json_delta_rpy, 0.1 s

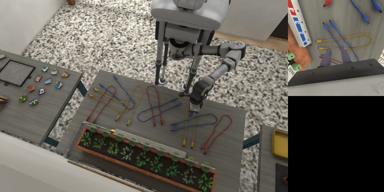R 628 187 150, 24 1 -97, -96 -16 -24, 30. Base. Camera 1095 82 1169, -43 -18 -89, -33 94 -3

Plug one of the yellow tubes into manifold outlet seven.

{"arm": {"position": {"x": 11.0, "y": 3.2, "z": -7.0}, "rotation": {"roll": -2.7, "pitch": -1.0, "yaw": 8.8}}}
